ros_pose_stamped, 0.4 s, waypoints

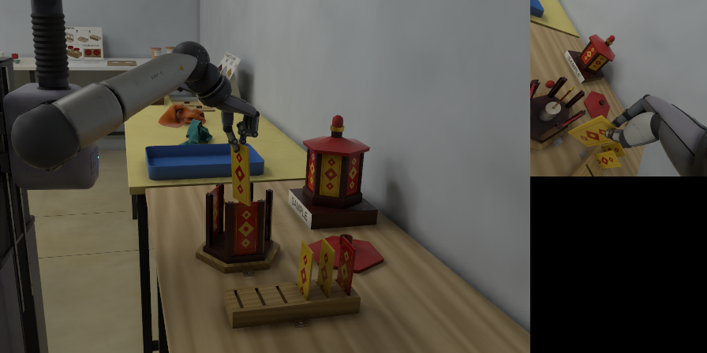R 437 -175 294, 7 3 -100, 93 37 8, 0, tips 12 30 105, 14 43 105, 5 37 56, -8 35 50. Base. Camera 343 -1185 564, 13 94 -31, 99 -13 4
pose: {position: {x: 0.4370, y: -0.1755, z: 0.2935}, orientation: {x: 0.560, y: 0.828, z: 0.033, w: 0.023}}
gripper: {position: 0.0000}
thumb: {thumb_x: 0.0123, thumb_y: 0.0301, thumb_z: 0.1047}
index: {index_x: 0.0140, index_y: 0.0426, index_z: 0.1052}
middle: {middle_x: 0.0053, middle_y: 0.0370, middle_z: 0.0563}
ring: {ring_x: -0.0082, ring_y: 0.0348, ring_z: 0.0505}
base: {forward: 0.0000, left: 0.0000, turn_left: 0.000}

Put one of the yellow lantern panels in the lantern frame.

pose: {position: {x: 0.3986, y: -0.1009, z: 0.2927}, orientation: {x: 0.488, y: 0.872, z: 0.035, w: 0.012}}
thumb: {thumb_x: 0.0134, thumb_y: 0.0363, thumb_z: 0.1029}
index: {index_x: 0.0140, index_y: 0.0426, index_z: 0.1042}
middle: {middle_x: 0.0054, middle_y: 0.0370, middle_z: 0.0564}
ring: {ring_x: -0.0082, ring_y: 0.0348, ring_z: 0.0506}
base: {forward: -0.0001, left: 0.0000, turn_left: 0.000}
